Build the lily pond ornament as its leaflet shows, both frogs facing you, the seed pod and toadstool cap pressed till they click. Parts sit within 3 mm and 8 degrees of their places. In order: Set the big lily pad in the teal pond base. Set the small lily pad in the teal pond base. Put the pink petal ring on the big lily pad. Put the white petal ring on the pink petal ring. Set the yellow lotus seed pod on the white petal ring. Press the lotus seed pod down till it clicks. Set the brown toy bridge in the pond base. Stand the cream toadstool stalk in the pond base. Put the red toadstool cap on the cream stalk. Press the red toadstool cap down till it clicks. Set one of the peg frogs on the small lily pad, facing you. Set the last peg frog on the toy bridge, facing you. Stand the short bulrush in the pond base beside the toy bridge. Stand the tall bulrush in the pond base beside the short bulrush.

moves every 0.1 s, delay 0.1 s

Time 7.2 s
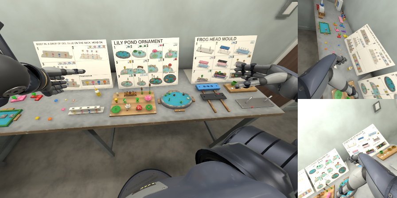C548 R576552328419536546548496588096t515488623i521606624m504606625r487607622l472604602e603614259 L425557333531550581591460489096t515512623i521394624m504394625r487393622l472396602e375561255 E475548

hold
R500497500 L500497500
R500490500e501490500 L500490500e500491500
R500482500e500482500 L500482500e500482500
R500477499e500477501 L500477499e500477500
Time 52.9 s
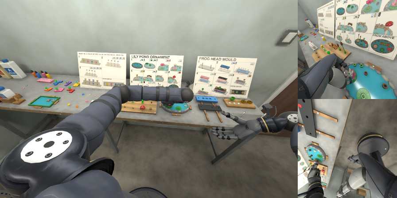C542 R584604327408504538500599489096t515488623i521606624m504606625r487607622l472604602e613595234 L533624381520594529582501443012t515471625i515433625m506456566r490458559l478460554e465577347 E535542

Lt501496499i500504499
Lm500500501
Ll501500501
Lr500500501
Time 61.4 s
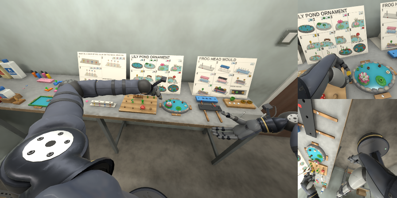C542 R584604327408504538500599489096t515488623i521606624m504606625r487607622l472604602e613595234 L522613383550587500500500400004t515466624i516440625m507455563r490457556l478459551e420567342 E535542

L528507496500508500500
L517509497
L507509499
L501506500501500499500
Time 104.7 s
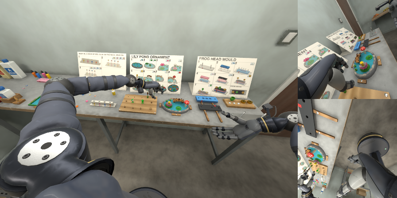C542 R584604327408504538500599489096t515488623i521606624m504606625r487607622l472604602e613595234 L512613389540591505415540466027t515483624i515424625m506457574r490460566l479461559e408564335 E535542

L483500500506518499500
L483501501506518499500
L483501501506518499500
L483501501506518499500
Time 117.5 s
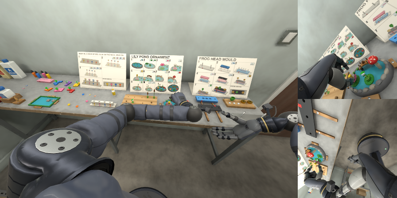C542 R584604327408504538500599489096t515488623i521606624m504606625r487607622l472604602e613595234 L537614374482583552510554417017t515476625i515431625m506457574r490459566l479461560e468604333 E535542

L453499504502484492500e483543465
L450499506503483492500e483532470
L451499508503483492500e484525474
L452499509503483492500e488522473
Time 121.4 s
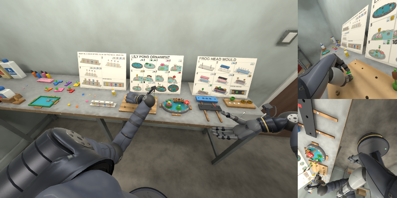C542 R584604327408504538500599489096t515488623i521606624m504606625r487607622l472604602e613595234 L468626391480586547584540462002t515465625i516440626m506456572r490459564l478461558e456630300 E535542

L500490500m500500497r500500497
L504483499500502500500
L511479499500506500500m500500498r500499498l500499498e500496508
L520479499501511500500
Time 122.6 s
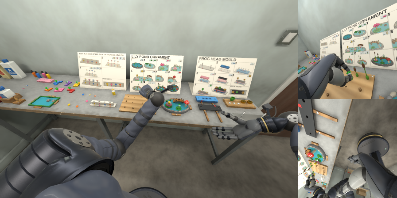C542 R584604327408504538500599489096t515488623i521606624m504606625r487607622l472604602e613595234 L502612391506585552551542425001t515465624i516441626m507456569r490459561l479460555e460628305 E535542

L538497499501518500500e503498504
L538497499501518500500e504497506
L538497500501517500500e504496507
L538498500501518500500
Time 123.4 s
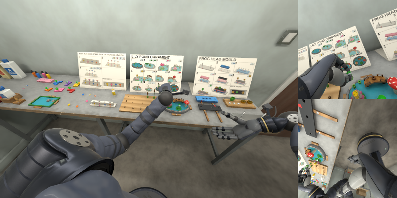C542 R584604327408504538500599489096t515488623i521606624m504606625r487607622l472604602e613595234 L537610390532584544506544411001t515465624i516441626m507456569r490459561l479460555e464624311 E535542

L535499500500515500500
L530500500500512500500
L525501499
L517503499500502500500
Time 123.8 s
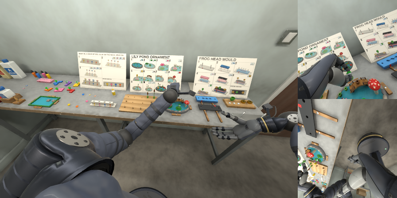C542 R584604327408504538500599489096t515488623i521606624m504606625r487607622l472604602e613595234 L550610390538584538491545411001t515465624i516441626m507456569r490459561l479460555e469621314 E535542

L508506500
L501506500
hold
hold
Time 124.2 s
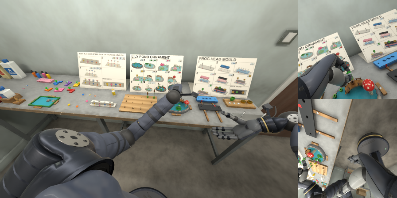C542 R584604327408504538500599489096t515488623i521606624m504606625r487607622l472604602e613595234 L552612390538584538490545411001t515465624i516441626m507456569r490459561l479460555e470622314 E535542

hold
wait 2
L499501500499500499500
L499502500
L499502500499500499500
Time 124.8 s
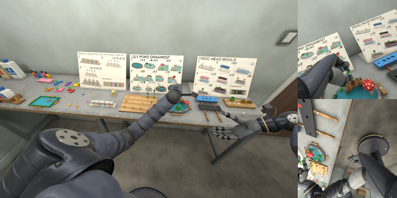C542 R584604327408504538500599489096t515488623i521606624m504606625r487607622l472604602e613595234 L552612390539584537491544411001t515465624i516441626m507456569r490459561l479460555e470622314 E535542

L499503500498500499500e497499502
L500504500
L500506500
L500507500
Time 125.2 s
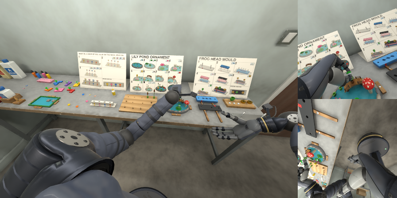C542 R584604327408504538500599489096t515488623i521606624m504606625r487607622l472604602e613595234 L552614390540584536491542410001t515465624i516441626m507456569r490459561l479460555e469622314 E535542

L500506500
L500504500
hold
hold
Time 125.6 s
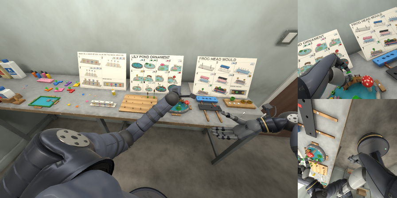C542 R584604327408504538500599489096t515488623i521606624m504606625r487607622l472604602e613595234 L552616390540584536491542410001t515465624i516441626m507456569r490459561l479460555e468623313 E535542

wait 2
Lt500497499i501503499
Lt501500500i500501500
Lt500502500i500499500
Lt500503500i499497500
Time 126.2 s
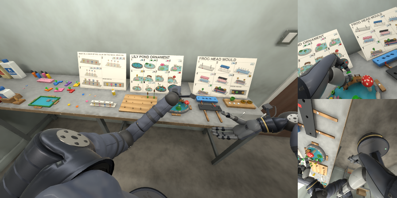C542 R584604327408504538500599489096t515488623i521606624m504606625r487607622l472604602e613595234 L552616390540584536491542410002t515466625i516440626m507456569r490459561l479460555e468623313 E535542

Lt500504500i500496500
Lt500507500i499493500m500500501r500500501l500500501
Lm500500502r500501503l500501502
Lr500502503l500501503
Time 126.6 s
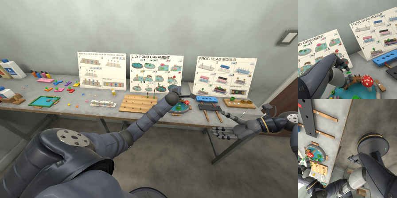C542 R584604327408504538500599489096t515488623i521606624m504606625r487607622l472604602e613595234 L552616390540584536491542410011t515472625i515435626m507456569r490459561l479460555e468623313 E535542

Lm500500502r500501503
Lm500500502l500500502
Lm500500502r500500502
Lm500500502
L500496500l501500501
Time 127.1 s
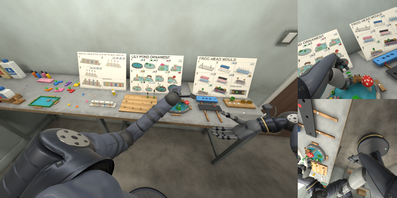C542 R584604327408504538500599489096t515488623i521606624m504606625r487607622l472604602e613595234 L552616390540584536491542410015t515474625i515432626m507456573r490460566l478461559e468623313 E535542

L500491500
L495484501499499499500
L487477503497496498500
L475476507494493497500
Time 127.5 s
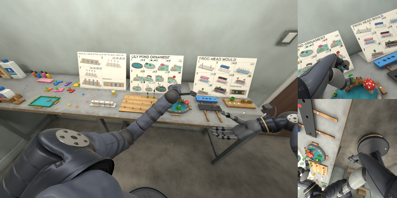C542 R584604327408504538500599489096t515488623i521606624m504606625r487607622l472604602e613595234 L549610391540585535494541409015t515474625i515432626m507456574r490460566l479461560e469621315 E535542

L462482511492491496500
L454489513490489495500
L451494513490488495500e484499505
L451498514490488495500
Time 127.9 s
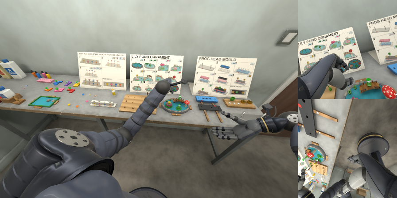C542 R584604327408504538500599489096t515488623i521606624m504606625r487607622l472604602e613595234 L531604395541586530511528405015t515474625i515432626m507456574r490460566l479461560e465620317 E535542

L450500514490489495500
L451501514490489495500
L451502513490488495500
L453506513490488495500
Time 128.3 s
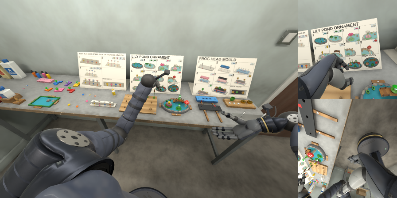C542 R584604327408504538500599489096t515488623i521606624m504606625r487607622l472604602e613595234 L510604401544586524529512405015t515474625i515432626m507456574r490460566l479461560e458620318 E535542

L458511512491490496500
L468514509493492497500
L481516505496495499500
L492515502
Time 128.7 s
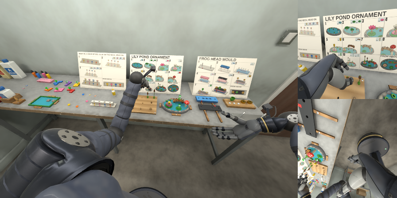C542 R584604327408504538500599489096t515488623i521606624m504606625r487607622l472604602e613595234 L496610404546586521540500409015t515474625i515432626m507456574r490460566l479461560e455621317 E535542

L497512500500500500500
L499507500
L500503500
hold
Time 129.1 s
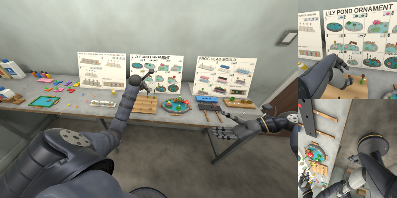C542 R584604327408504538500599489096t515488623i521606624m504606625r487607622l472604602e613595234 L495614405546586521540500409015t515474625i515432626m507456574r490460566l479461560e453622315 E535542

hold
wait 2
L500508500
L500515500e495504494
L500518500
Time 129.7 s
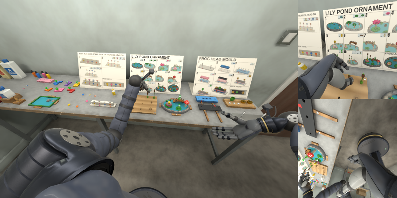C542 R584604327408504538500599489096t515488623i521606624m504606625r487607622l472604602e613595234 L495616405546587520540500409015t515474625i515432626m507456574r490460566l479461560e452623314 E535542

L499516500
L500509500
L500502500
hold
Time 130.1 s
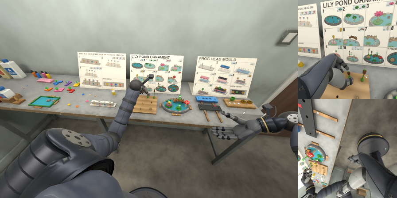C542 R584604327408504538500599489096t515488623i521606624m504606625r487607622l472604602e613595234 L495621405546586521540500409015t515474625i515432626m507456574r490460566l479461560e452624312 E535542

hold
Lt500494500i501507500
hold
Li501507500
Lt500495500i500507500
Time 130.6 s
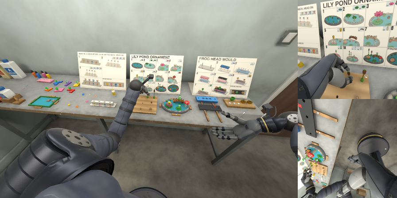C542 R584604327408504538500599489096t515488623i521606624m504606625r487607622l472604602e613595234 L495621405546586521540500409006t515469625i516439626m507456574r490460566l479461560e452624312 E535542

Lt500495500i500507500
Lt500495500i501507500
Lt500499499
Lt500495498i501507497r500499499l500500499
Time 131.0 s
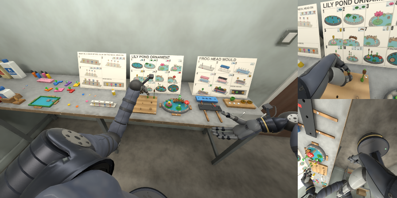C542 R584604327408504538500599489096t515488623i521606624m504606625r487607622l472604602e613595234 L495621405546586521540500409001t515466625i516444627m507456574r490460566l479461560e452624312 E535542

Lt501492497i502509496m500500497r500500497l500500497
Lt501491497i501507497
L500497499t501490498i501508498m500500497r500500497l500500497
L500491499t501492498m500500497r500500497
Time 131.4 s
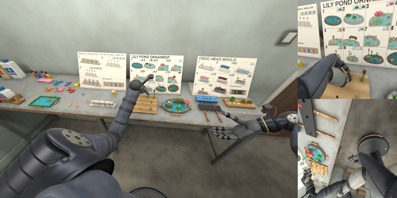C542 R584604327408504538500599489096t515488623i521606624m504606625r487607622l472604602e613595234 L495621405546587521540500409000t515465624i516445626m507456571r491460563l479461556e452624312 E535542

L504486494i501509497m500500497l501499498
L510485485m500500497r500500497l501499498
L519486477
L529488472t502492498m500500497r499499498l500499498
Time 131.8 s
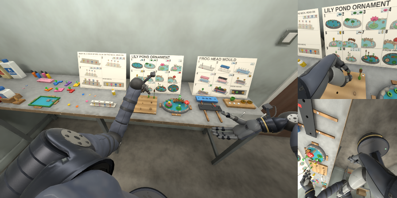C542 R584604327408504538500599489096t515488623i521606624m504606625r487607622l472604602e613595234 L499615399546586521541501409000t515465624i516445626m507456567r491460559l479460554e455624312 E535542

L538492472
L543494477
L546495486m500499499r500499499l500500499e520494507
L548496495e514488516
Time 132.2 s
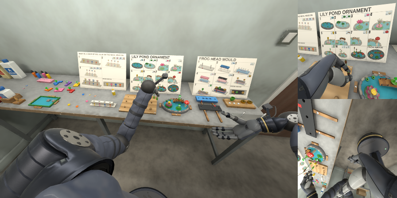C542 R584604327408504538500599489096t515488623i521606624m504606625r487607622l472604602e613595234 L517612389546586521541501409000t515465624i516445626m507456565r490459558l479459553e464624311 E535542

L545498504e512484521
L540499510e516483519
L531500514e514485515
L522501513e507487514
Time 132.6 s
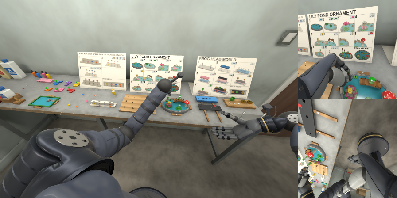C542 R584604327408504538500599489096t515488623i521606624m504606625r487607622l472604602e613595234 L535612393545587521541501409000t515465624i516445626m507455564r490459558l479459552e471617319 E535542

L512503509e500492511
L504506504e497498504
L500505501
L499503500
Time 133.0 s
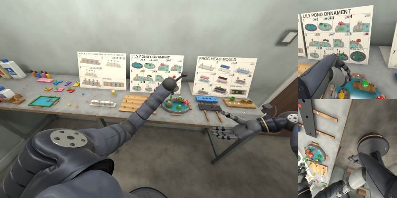C542 R584604327408504538500599489096t515488623i521606624m504606625r487607622l472604602e613595234 L538613395546587521541500409000t515465624i516445626m507455564r490459558l479459552e470615322 E535542

hold
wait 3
L500500500
L500501500499500500500
L501502501
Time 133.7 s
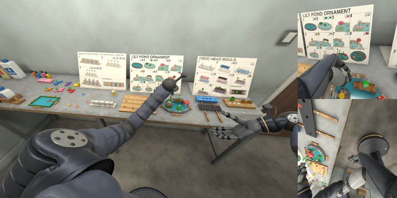C542 R584604327408504538500599489096t515488623i521606624m504606625r487607622l472604602e613595234 L538614396546587520540500409000t515465624i516445626m507455564r490459558l479459552e470615322 E535542

L501501501499500500500
L500503500499500500500
L500505500
L500508500
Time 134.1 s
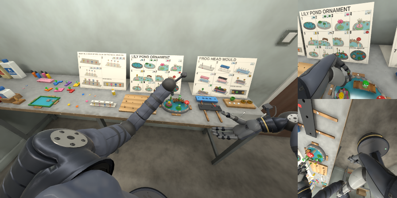C542 R584604327408504538500599489096t515488623i521606624m504606625r487607622l472604602e613595234 L538615396546587519540499409000t515465624i516445626m507455564r490459558l479459552e470615322 E535542

L500508500
hold
L500502500
hold
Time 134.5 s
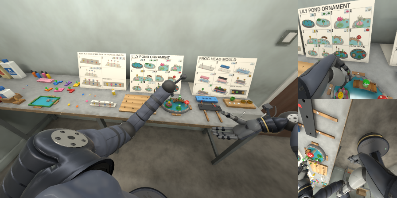C542 R584604327408504538500599489096t515488623i521606624m504606625r487607622l472604602e613595234 L538617396546587519540499409000t515465624i516445626m507455564r490459558l479459552e470616321 E535542

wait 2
Lt501496499i501504499
Lt499500500i500501500
Lt500502500i500499500
Lt500503500i500498500
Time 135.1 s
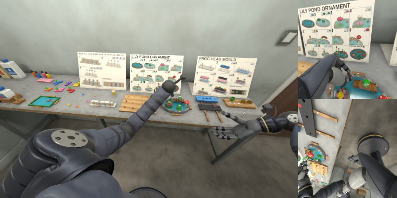C542 R584604327408504538500599489096t515488623i521606624m504606625r487607622l472604602e613595234 L538617396546587519540499409001t515466625i516444626m507455564r490459558l479459552e470616321 E535542

Lt500504500i499496500
Lt500507500i499490499m500500502r500500502l500501502
Lt500504500i499492499m500501505
Lt500501500m500500504r500501506l500501505
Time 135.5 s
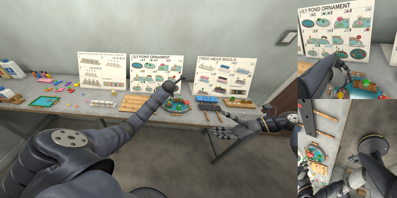C542 R584604327408504538500599489096t515488623i521606624m504606625r487607622l472604602e613595234 L538618396546587519540499409010t515472625i515438626m507455566r490459559l478460553e470616321 E535542

Lm499501506
Lm499501505r500501504
Lr500500502l500500502
Lm500500502r500500502
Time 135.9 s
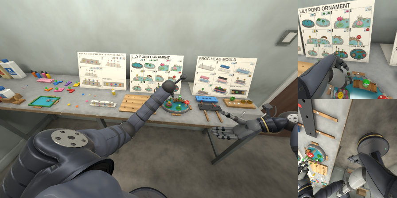C542 R584604327408504538500599489096t515488623i521606624m504606625r487607622l472604602e613595234 L538618396546587519540499409011t515472625i515434625m506457573r490460564l478460558e470616321 E535542

L500496500
L500490500l501500501
L496482500
L490474502
